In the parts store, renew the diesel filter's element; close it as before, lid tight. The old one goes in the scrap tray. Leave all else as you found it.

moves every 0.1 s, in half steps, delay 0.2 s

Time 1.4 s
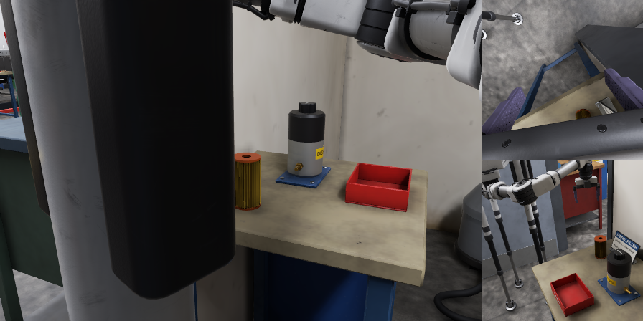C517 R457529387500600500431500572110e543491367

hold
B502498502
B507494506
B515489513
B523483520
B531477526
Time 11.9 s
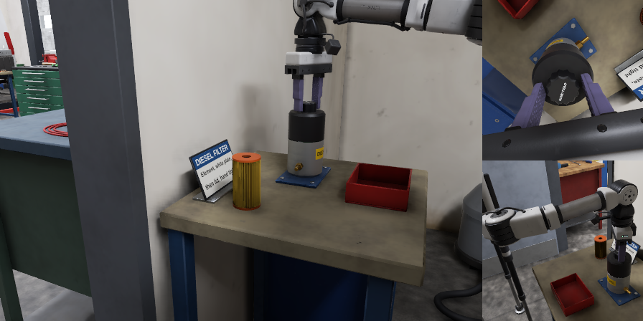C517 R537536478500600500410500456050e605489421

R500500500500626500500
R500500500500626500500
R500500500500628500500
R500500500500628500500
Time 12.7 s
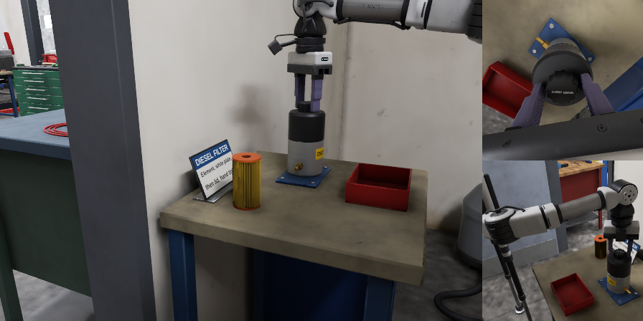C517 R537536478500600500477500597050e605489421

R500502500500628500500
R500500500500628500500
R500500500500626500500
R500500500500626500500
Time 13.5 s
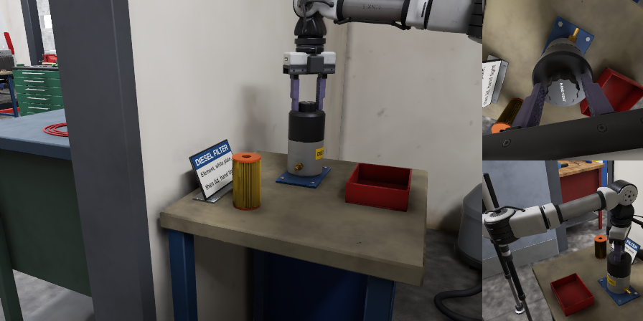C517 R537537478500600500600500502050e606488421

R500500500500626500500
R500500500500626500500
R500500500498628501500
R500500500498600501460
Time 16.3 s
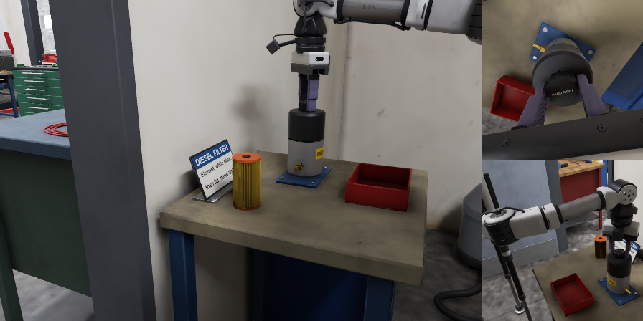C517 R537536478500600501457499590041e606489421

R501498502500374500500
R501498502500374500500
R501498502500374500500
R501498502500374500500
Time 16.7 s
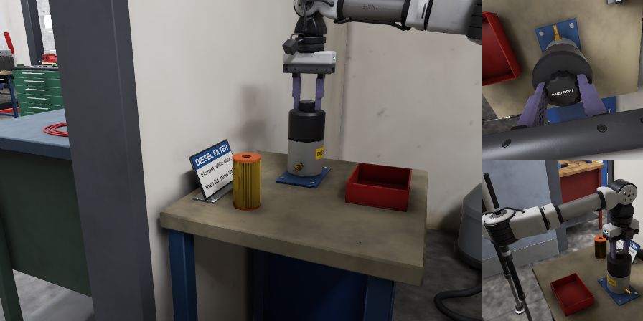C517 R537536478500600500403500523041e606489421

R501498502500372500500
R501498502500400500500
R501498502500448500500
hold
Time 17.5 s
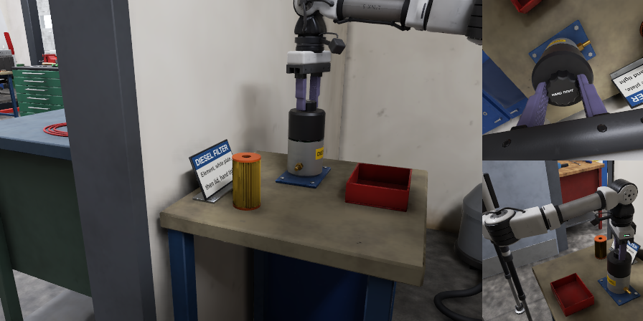C517 R537536478500600500430500429041e605489421

hold
hold
hold
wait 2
R499500498500526500500
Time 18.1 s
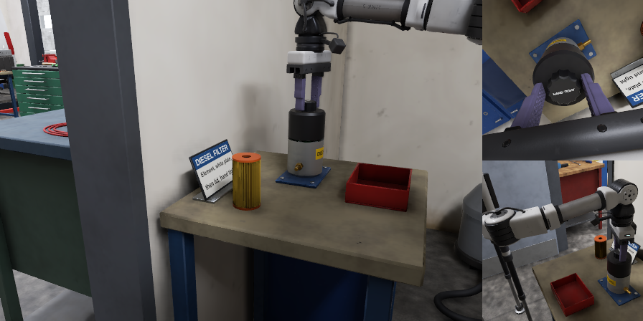C517 R537536478500600500429500429051e605489421

R500500500500574500500
R500500500500612500500e498502501
R500500500499626498500
R500500500500626500500
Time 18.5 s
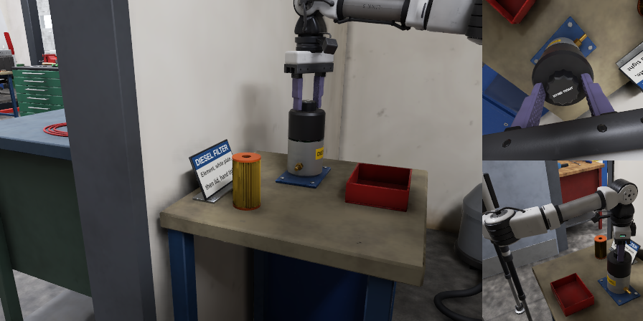C517 R537536478500600500406500466051e606489421

R500498500500626500500
R500500500500626500500
R499500498500628500500
R499500498500628500500
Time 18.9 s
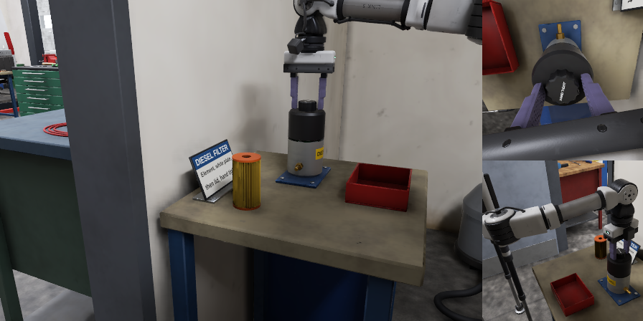C517 R537536478500600500415500552051e605489421

R500500500500626500500e502502499
R501500502500626500500
R500500500500626500500
R500500500500626500500
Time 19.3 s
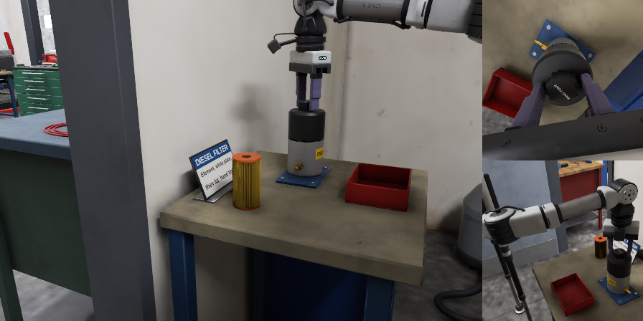C517 R537536478500600500488500599051e605489421

R500500500500626500500
R500500500500628500500
R500500500500628500500
R500500500500626500500e502502499
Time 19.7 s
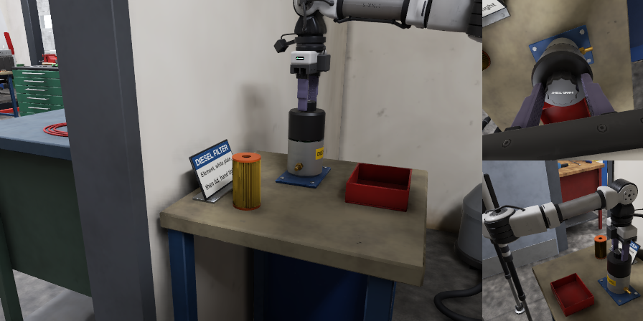C517 R537536478500600500570500572051e605488421

R500500500500626500500
R500500500500628500500
R500500500500628500500
R499500498500626500500
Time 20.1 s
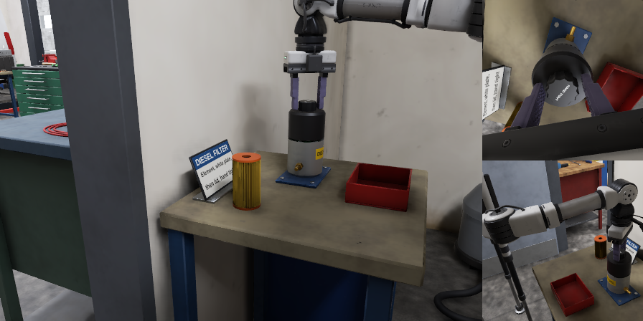C517 R537536478500600500599500490051e606487421

R500500500500626500500
R500500500500626500500
R500500500500626500500
R500500500498600501460e498502501
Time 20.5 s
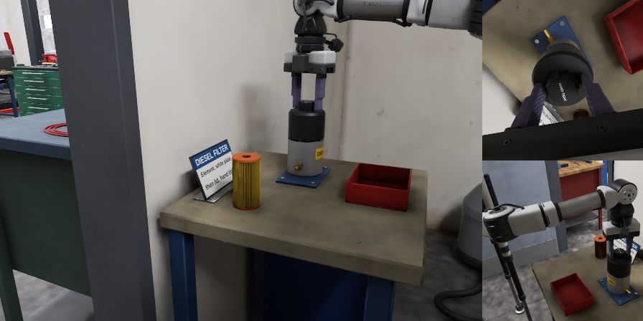C517 R537536478500600501554501416051e606486420

R500500500498554501460
R500500500500516500460
hold
R500500500500498500460
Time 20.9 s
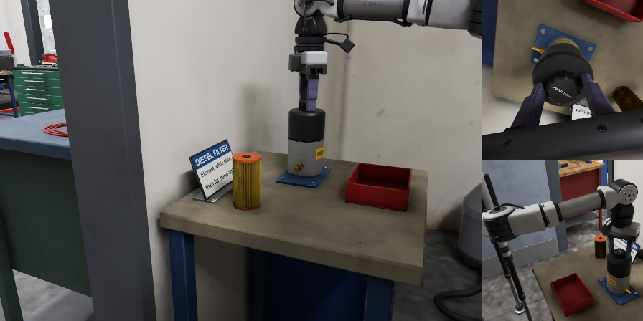C517 R537536478500600500511500401045e606486420

R500500500500500500490
R500500500500474500490
R500500500500426500490
R500500500500388500500
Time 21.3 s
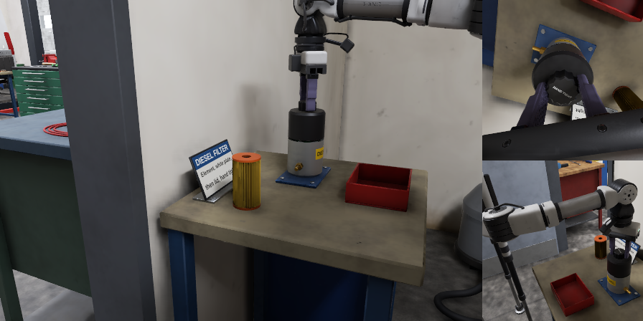C517 R537536478500600500524500403041e606486420

R500500500500374500500
R500500500500374500500
R500500500500374500500
R500500500500374500500
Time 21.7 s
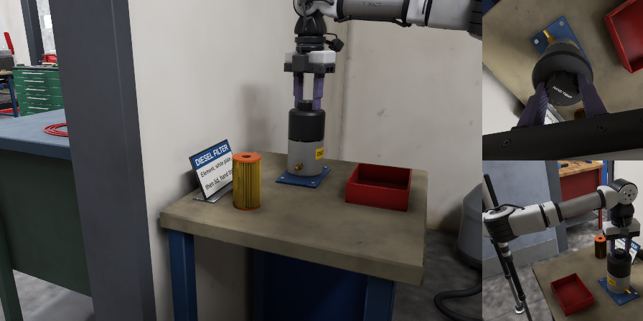C517 R537536478500600500584500446041e605487421

R500500500500372500500
R501500502500372500500
R501500502500374500500
R500500500500374500500
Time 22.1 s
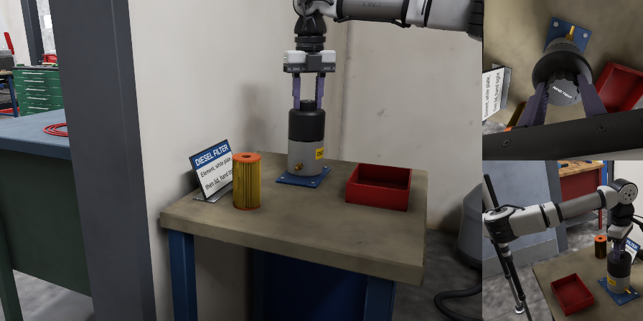C517 R537536478500600500590500543041e605488421

R500500500500374500500
R500500500500372500500
R501500502500372500500
R501500502500374500500
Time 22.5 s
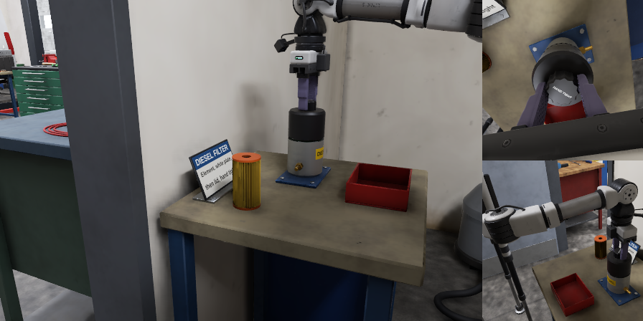C517 R537536478500600500534500594041e605488421

R501500502500374500500
R501500502498374501500
R501500502498374501500
R500500500498374501500
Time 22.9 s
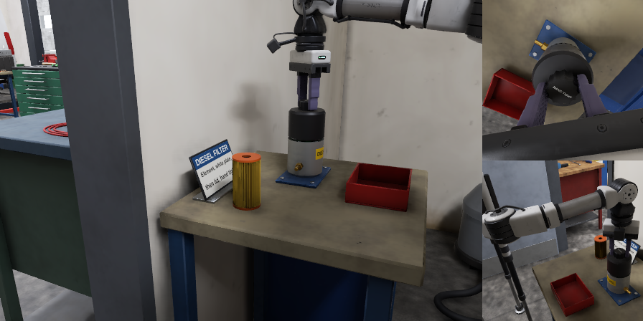C517 R537536478500600500448500585041e605488421

R501500502498372501500
R501500502498372501500
R501500502498374501500
R501500502500374500500
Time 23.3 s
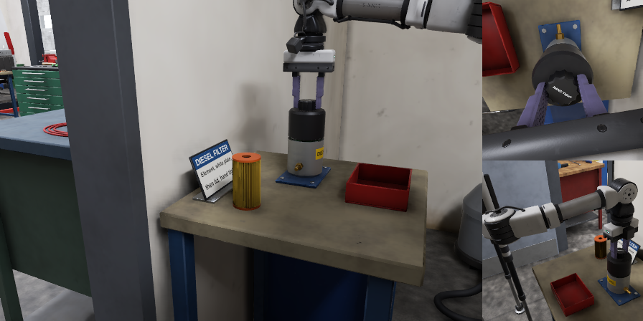C517 R537535478500600500401500512041e605489421

R501500502500374500500
R501500502500400500500
R501500502500448500500
hold
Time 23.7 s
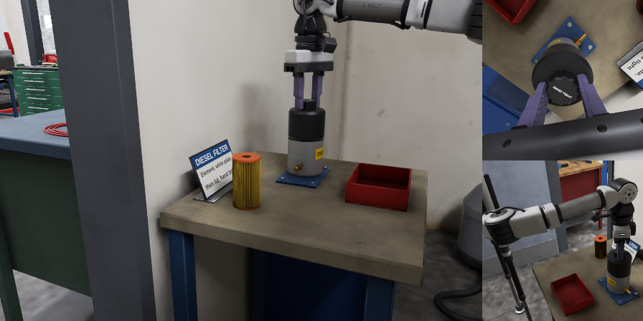C517 R537535478500600500424500434041e605489421

hold
hold
R501500502500500500510
hold
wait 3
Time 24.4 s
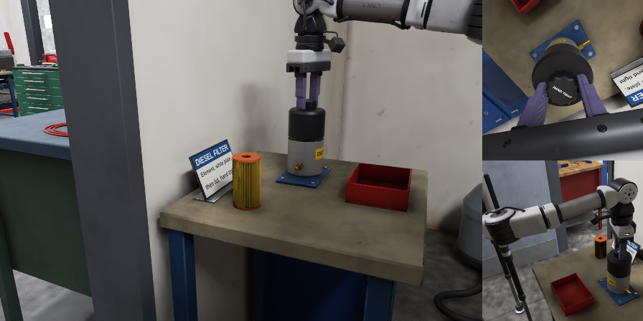C517 R537535478500600500429500429041e605489421

hold
R497500499500526500500
R500500500500570500500
R500500500500604500500
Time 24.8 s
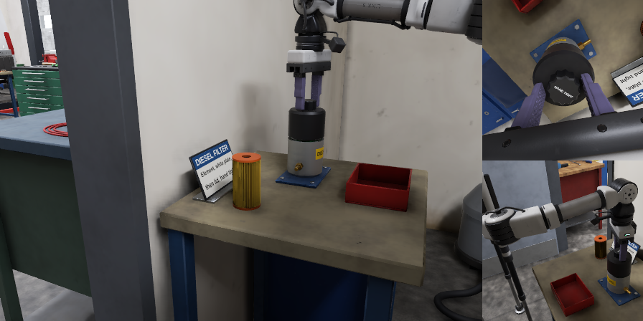C517 R537535478500600500428500430051e605489421

R500500500500616500500e498502501
R499500498498616501500
R500500500498616501500
R500500500500618500500
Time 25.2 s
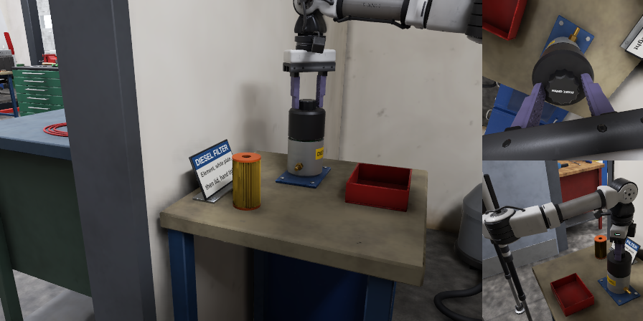C517 R537535478500600500400500494051e605489421

R500500500500618500500
R500500500500618500500
R500500500500618500500
R500500500500618500500e499506503
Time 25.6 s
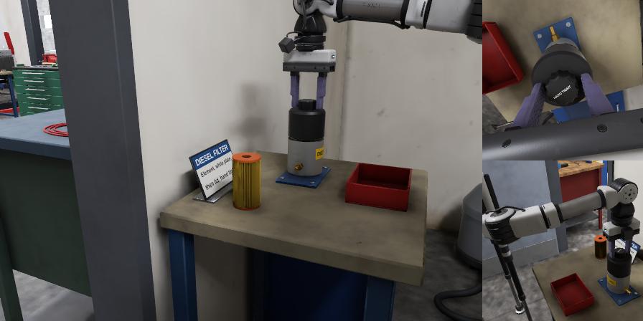C517 R537535478500600500428500570051e605488421

R500500500500618500500
R500500500500618500500
R500500500499616498500
R500500500500616500500
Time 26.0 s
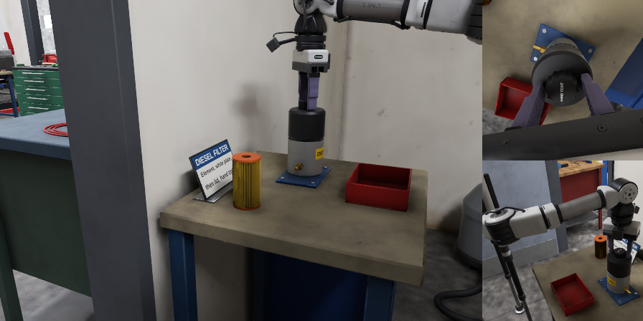C517 R537535478500600500504500600051e605489421

R500500500500618500500
R500500500500618500500
R500500500500618500500
R500500500500618500500
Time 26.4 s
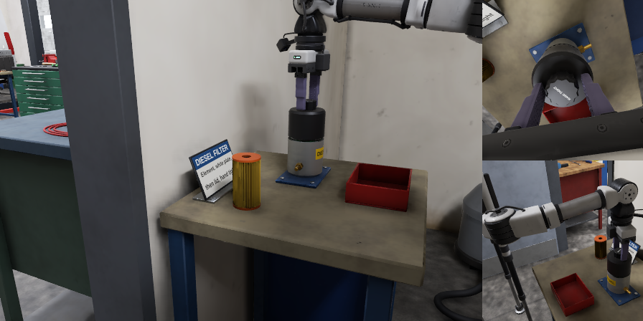C517 R537535478500600500583500556051e605488421

R500500500500618500500
R500500500500618500500
R500500500500618500500
R500500500500592500500
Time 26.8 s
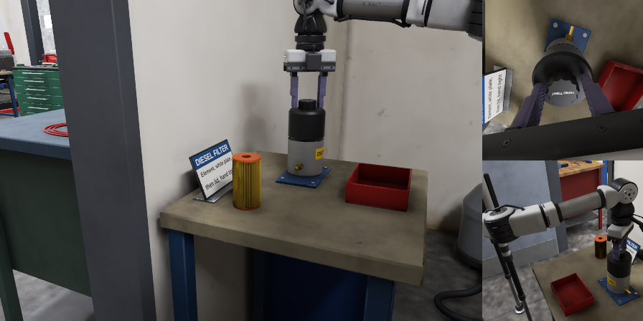C517 R537535478500600500599500487051e605487421

R500500500500548500500
hold
hold
R500500500498500501460
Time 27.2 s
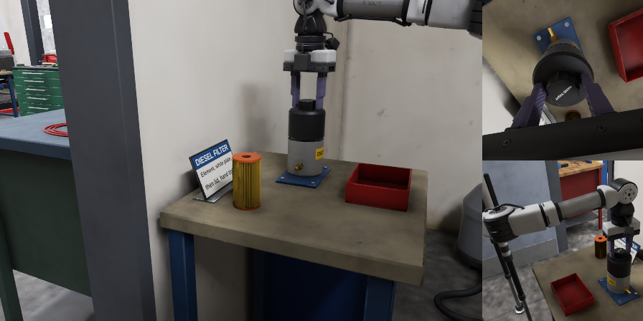C517 R537535478500600501579500439051e606487421

R500500500498500501460
R499500498500500500460
hold
R500500500500500500460
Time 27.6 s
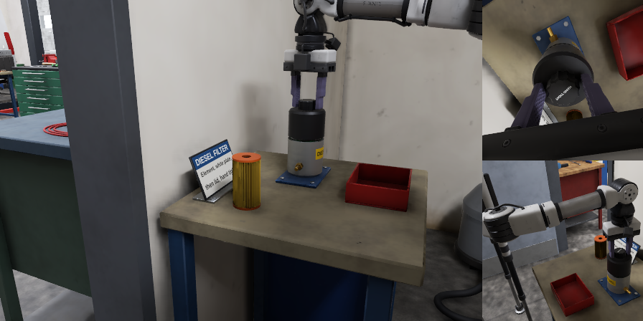C517 R537535478500600500579500439051e605487421

R501500502500500500490
R501498502500474500490
R501498502500430500490
R501498502500398500500
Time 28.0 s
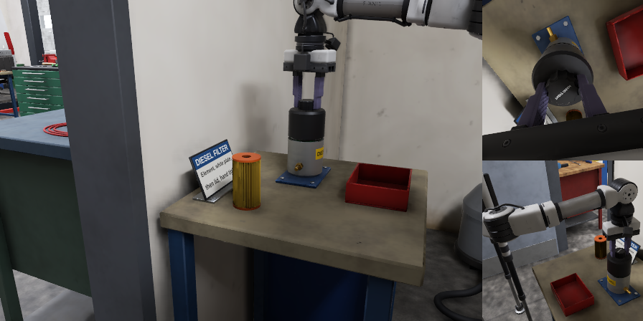C517 R537535478500600500580500440040e605487421

R501496502500384500500
R501496502500382500500
R501494502500382500500
R499494503500382500500
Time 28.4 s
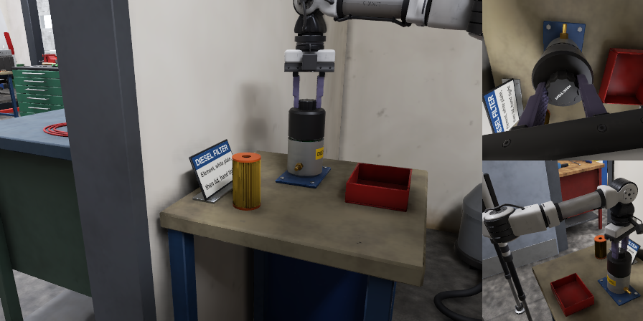C517 R537535478500600500600500506040e605487421

R499494503500382500500
R499494503501382502500
R501494502501382502500
R501494502501382502500
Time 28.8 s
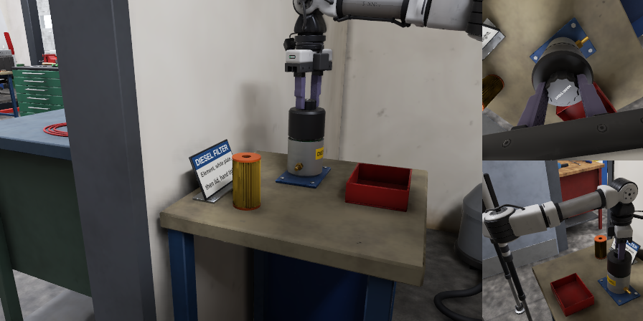C517 R537535478500600500564500577040e605487421

R499494503501382502500
R499494503501382502500
R498494501501382502500
R498494501498382501500
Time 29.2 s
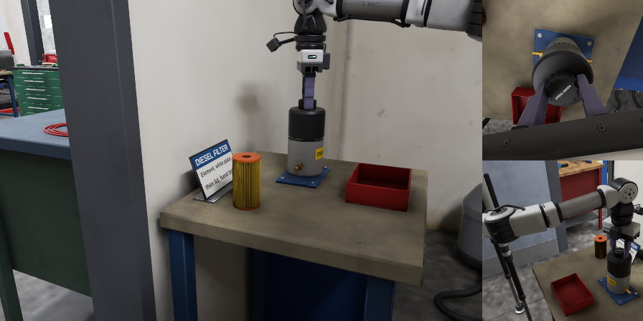C517 R537535478501600500486500599040e605488421

R498494501498382501500
R500494500498382501500
R501494502498382501500e497506499
R501494502498382501500
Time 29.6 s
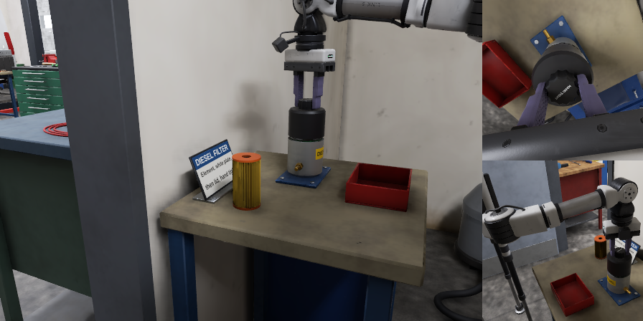C517 R537535478500600500418500557040e605488421

R500494500498384501500
R500494500500384500500
R500494500500382500500
R501494502500406500500
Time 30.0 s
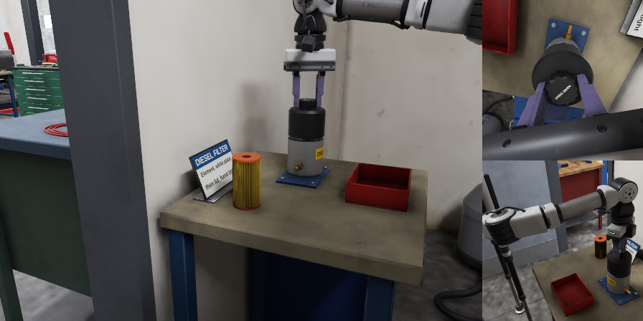C517 R537535478500600500402500478040e605489421

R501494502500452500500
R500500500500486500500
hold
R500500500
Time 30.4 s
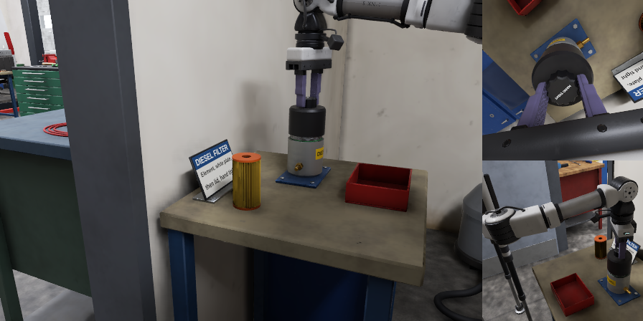C517 R537534478500600500427500432040e605489421

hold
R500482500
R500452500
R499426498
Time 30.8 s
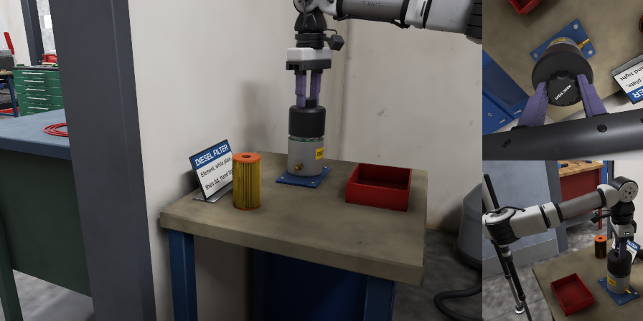C517 R537532478500600500427500432041e605488421

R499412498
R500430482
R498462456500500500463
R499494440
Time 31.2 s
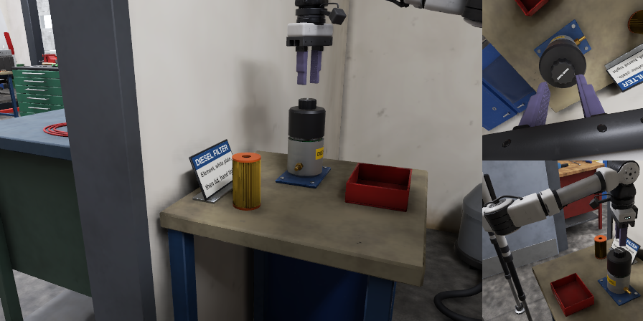C517 R536518477500600500427500432030e603480419

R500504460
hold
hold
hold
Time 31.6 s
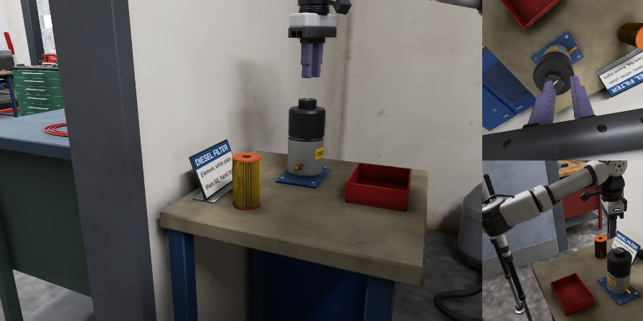C517 R536517469500600501427500432008e609480419

R501504506500516500540
R500508513500532500540
R500514522498540501540
R501516524498540501540
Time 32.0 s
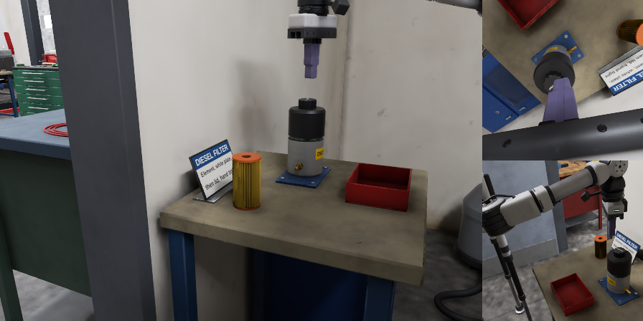C517 R536518470500600501420500440000e608480419

R502516526500540500540
R502516526502538499540
R501514524500538500532
R501512520500536500500
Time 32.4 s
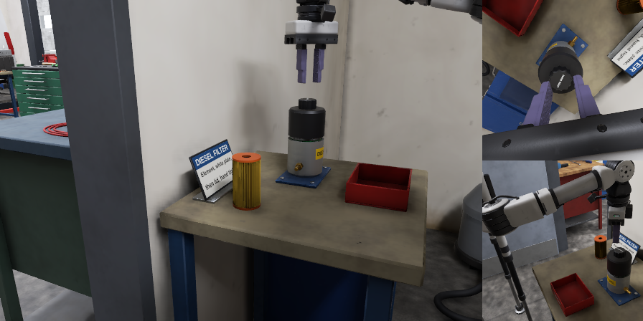C517 R537521476500600500406500465045e605481420

R499506512500524500500
R500502504
hold
hold
